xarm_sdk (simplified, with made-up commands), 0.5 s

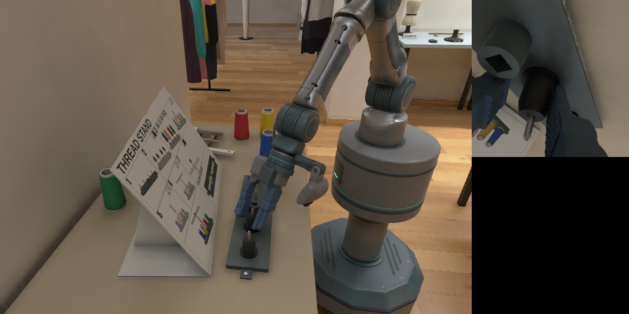R 434 557 35, 32 42 -85, -80 60 0, 40. Base. Camera 392 1134 558, 13 -85 -51, -99 -14 -2
arm.set_servo_cartesian([433.9, 557.3, 35.2, -179.9, 32.0, -126.8])
arm.set_gripper_position(381)
base.move(0.0, 0.0, 0.0)

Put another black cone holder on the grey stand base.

arm.set_servo_cartesian([420.0, 518.8, 108.3, -180.5, 32.8, -124.3])
base.move(0.1, -0.1, 0.0)
